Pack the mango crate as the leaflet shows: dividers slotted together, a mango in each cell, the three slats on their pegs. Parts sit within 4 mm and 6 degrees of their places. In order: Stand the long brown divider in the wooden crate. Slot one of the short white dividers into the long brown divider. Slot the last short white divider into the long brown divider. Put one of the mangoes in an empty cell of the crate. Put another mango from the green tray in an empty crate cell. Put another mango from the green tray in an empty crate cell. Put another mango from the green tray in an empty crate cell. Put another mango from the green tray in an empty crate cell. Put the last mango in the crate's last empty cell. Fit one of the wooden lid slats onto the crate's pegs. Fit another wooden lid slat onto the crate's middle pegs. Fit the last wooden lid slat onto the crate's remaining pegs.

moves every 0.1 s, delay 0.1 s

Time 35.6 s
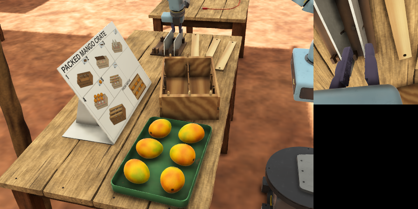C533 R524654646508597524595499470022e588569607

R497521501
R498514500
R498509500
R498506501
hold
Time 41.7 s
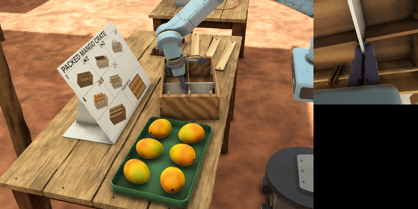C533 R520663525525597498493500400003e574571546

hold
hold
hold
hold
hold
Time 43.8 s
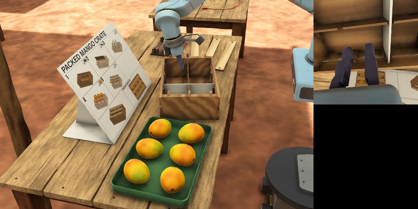C533 R518647540524597500505499400022e578561555

R496493561500480502500
R495495561500479502500
R495496560500479501500
R495497561500478501500
R495498561501477501500
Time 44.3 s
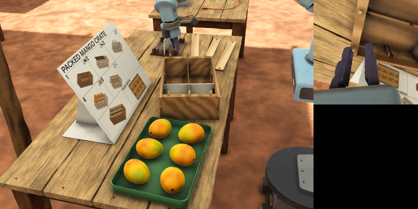C533 R516643574519598508542499409022e581559572

R495499562501477501500
R495501561501478500500
R495502561502478500500
R495502561502478500500
R495503561502480499500
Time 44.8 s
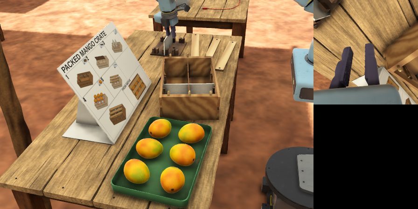C533 R514643608513598517576501435022e582563588

R495506561502481499500
R495509559502483499500
R496512553502486499500
R496516544501489499500
R497517530501493499500
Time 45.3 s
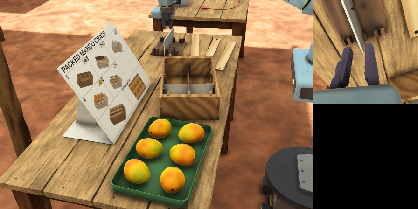C533 R512647641509597523593500464022e582576602

R499517517
R500511507
hold
hold
hold
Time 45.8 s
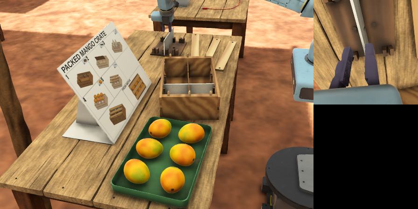C533 R511654650508597525595500470022e580586606

R498511499500499500500
R498521500
R498522500499500500500
R498514501
R499509501
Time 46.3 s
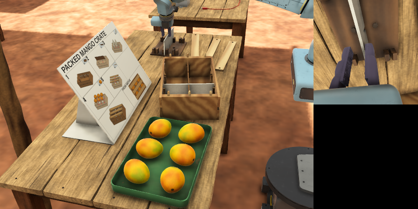C533 R511660650508597524596499471022e579590606

R498505500
hold
R500501500
hold
hold
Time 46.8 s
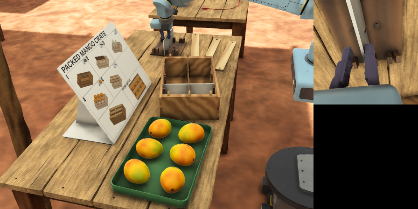C533 R510663650508597524596500471022e579593606

R500500500500500500478
hold
hold
hold
hold
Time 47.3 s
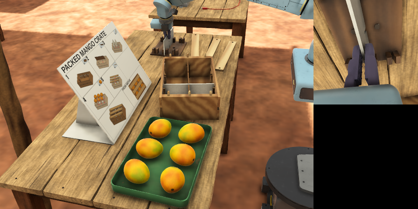C533 R510663650508597524596500471004e579593606

hold
R500498500
R500490500
R500481500
R500474498
